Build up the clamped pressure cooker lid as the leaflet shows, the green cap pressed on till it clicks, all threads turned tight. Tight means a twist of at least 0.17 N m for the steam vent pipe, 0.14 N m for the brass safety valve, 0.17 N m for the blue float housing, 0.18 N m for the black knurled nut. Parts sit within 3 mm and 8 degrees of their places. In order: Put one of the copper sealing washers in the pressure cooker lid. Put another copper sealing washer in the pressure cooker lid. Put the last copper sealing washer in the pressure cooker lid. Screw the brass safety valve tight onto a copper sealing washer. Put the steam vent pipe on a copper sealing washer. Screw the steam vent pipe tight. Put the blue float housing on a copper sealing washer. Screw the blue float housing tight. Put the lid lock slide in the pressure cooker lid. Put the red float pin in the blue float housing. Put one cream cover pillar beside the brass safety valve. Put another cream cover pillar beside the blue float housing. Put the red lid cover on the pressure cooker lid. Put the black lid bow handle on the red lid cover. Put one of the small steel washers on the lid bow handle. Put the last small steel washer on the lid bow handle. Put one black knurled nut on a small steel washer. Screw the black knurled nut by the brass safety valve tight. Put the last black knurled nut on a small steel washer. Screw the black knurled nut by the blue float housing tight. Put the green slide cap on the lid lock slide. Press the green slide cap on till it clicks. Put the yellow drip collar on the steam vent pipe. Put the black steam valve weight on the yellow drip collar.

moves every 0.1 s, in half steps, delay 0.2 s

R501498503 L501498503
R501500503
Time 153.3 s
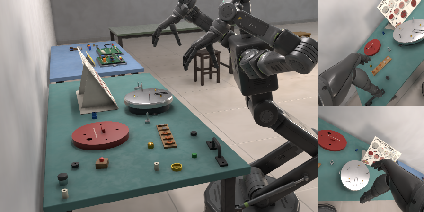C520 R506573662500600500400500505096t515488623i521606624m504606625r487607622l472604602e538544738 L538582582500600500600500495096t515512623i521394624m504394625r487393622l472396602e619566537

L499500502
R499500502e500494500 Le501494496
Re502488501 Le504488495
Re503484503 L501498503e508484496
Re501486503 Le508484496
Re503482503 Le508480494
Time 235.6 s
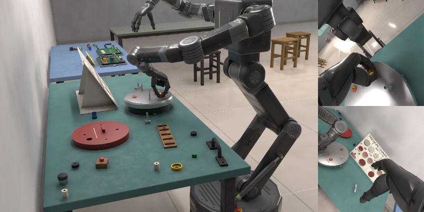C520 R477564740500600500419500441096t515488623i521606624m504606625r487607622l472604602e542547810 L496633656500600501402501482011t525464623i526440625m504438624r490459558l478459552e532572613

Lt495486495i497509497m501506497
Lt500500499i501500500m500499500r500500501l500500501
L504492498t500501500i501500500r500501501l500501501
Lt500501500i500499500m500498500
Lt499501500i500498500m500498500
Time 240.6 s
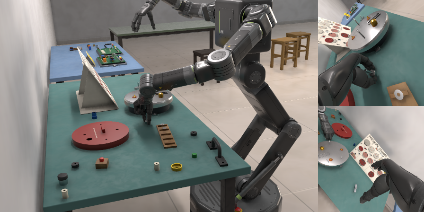C520 R478564740500600500419500441096t515488623i521606624m504606625r487607622l472604602e542546810 L480649613500600500529500404021t515472624i524436626m506436625r490460566l479461560e557581576

Lt500495499i499502499m500502499l500500499
Lt501490497i499503498m500503498r500500497l501500498
Lt501487496i499505498m500505497l501500497
Lm500505498r500500497
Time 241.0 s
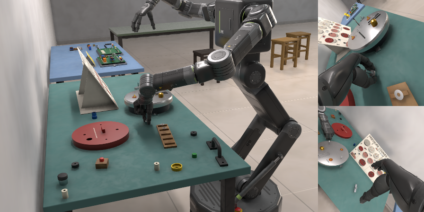C520 R478564740500600500419500441096t515488623i521606624m504606625r487607622l472604602e542546810 L480649613500600500529500404019t515472625i524438626m506438625r490460566l479461559e557581576

Li499507498m500506498r500500497l501500497
Lr500500497
Lt501490498r500500497l501499498
Lr500500497l500500498
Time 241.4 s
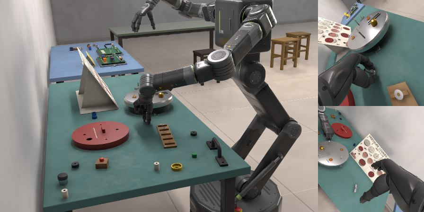C520 R478564740500600500419500441096t515488623i521606624m504606625r487607622l472604602e542546810 L480649613500600500529500404017t515470624i524438625m507438625r491460562l479461556e557581576

L503486500
L503466500t501489497i499505499r499499498l500500498
L501440498
L501420498e504460475
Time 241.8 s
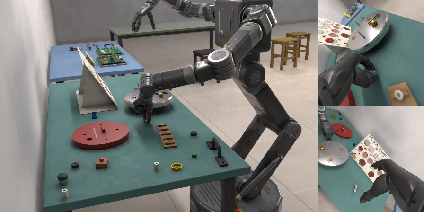C520 R477564740500600500419500441096t515488623i521606624m504606625r487607622l472604602e542546810 L480648613500600500529500404017t515470624i524439625m507438625r491460559l479461553e557580576

L502408497i499506498r500499499l500499499e502454474
L503406500e502456477
L501424498e502468484
L501460498r500499499l500499499e500482493
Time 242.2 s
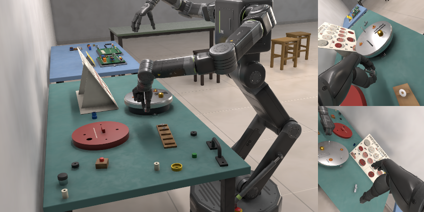C520 R478564740500600500419500441096t515488623i521606624m504606625r487607622l472604602e542546810 L480632613500600500529500404017t515470624i524439625m507438625r490459557l479460552e558573571

hold
L503498500
Lr499498499l500499500
hold
B502501494
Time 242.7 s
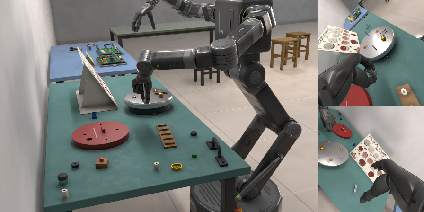C520 R477564740500600500419500441096t515488623i521606624m504606625r487607622l472604602e542546810 L480625613500600500529500404017t515470624i524439625m507438625r490458556l478459551e558569569

B505502484
B508503471
B511504460
B515505449
B518506440
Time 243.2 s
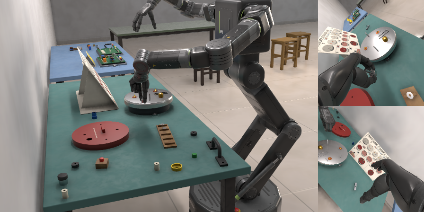C520 R479564744500600500417500445096t515488623i521606624m504606625r487607622l472604602e546547811 L476625617500600500525500403017t515470624i524439625m507438625r489457556l478458551e551569570

B520506434
B521506428
B523507422
B523507420
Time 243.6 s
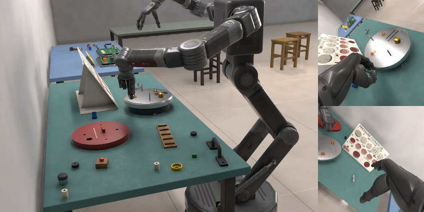C520 R484564759500600500408500460096t515488623i521606624m504606625r487607622l472604602e562546814 L460625634500600500508500400017t515470624i524439625m507438625r489457556l478458551e526569575

B524507420
B523507423
B522507425
B520506431
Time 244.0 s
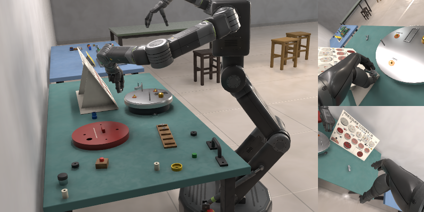C520 R496564777500600500402500482096t515488623i521606624m504606625r487607622l472604602e584546813 L443625662500600500485500401017t515470624i524439625m507438625r489457556l478458551e494569589

B518505439
B516505447
B513504456
B509503468
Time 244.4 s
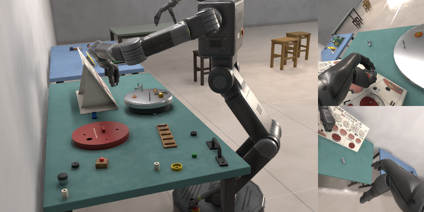C520 R509564791500600500400500503096t515488623i521606624m504606625r487607622l472604602e603546808 L434625689500600500465500406017t515470624i524439625m507438625r489457556l478458551e469569607

L502496498 B506502480
B502501492
hold
Lt502489497
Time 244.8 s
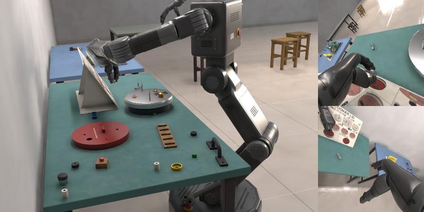C520 R517564797500600500401500513096t515488623i521606624m504606625r487607622l472604602e612546805 L432625704500600500456500410017t515470624i524439625m507438625r489457556l478458551e458569618

hold
hold
L508488485
L523476467
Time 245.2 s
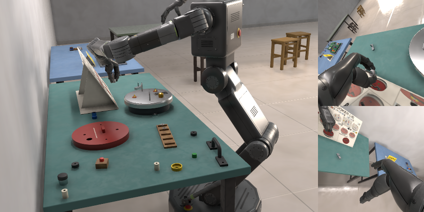C520 R517564797500600500401500513096t515488623i521606624m504606625r487607622l472604602e612546804 L432625704500600500456500410017t516470624i524439625m507438625r489457556l478458551e458569618

L540472441500498500500
L554478422500496500500
L562486409500496498500
L568492402500496498500e538482391
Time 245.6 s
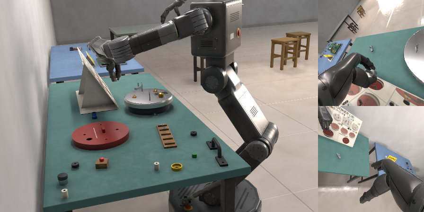C520 R517564798500600500401500513096t515488623i521606624m504606625r487607622l472604602e612546804 L436622698500600500456500410017t516470624i524439625m507438625r489457556l478458551e459568610

L570498402500496498500e546474390
L568502404
L564508408500496498500
L559512415
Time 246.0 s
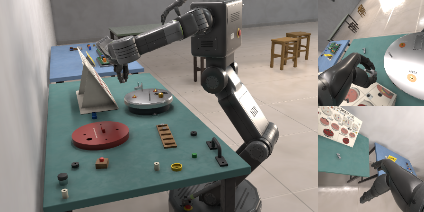C520 R517564797500600500401500513096t515488623i521606624m504606625r487607622l472604602e612547804 L449620679499600500459500409017t516470624i524439625m507438625r489457556l478458551e466564588

L547520432
L533524452500498500500
L517518476
L507508491500500498500
